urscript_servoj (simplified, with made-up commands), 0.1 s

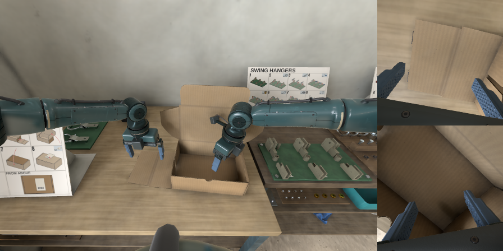R joints 91 45 -108 104 87 -66 18, 456 -172 83, 5 11 -99, 67 -74 -5, 76. L joints 93 21 -114 77 100 -68 40, 526 104 71, -1 -2 -100, -23 -97 2, 110. Torso joints 422. Base. Camera 114 -10 541, 77 -9 -63, -12 -99 0
right: servoj([1.5967, 0.7787, -1.8858, 1.8187, 1.5238, -1.1568, 0.3129])
right: rq_move(78)
left: servoj([1.6240, 0.3652, -1.9830, 1.3413, 1.7371, -1.1936, 0.7031])
left: rq_move(0)
set_torso([0.422])
set_base([0.000, 0.000, 0.0000])

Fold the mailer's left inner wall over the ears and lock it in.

right: servoj([1.5608, 0.7737, -1.8996, 1.7995, 1.5041, -1.1113, 0.1376])
right: rq_move(69)
left: servoj([1.5452, 0.3599, -2.0309, 1.2783, 1.7193, -1.1027, 0.6555])
set_torso([0.424])
set_base([0.000, 0.000, -0.0002])
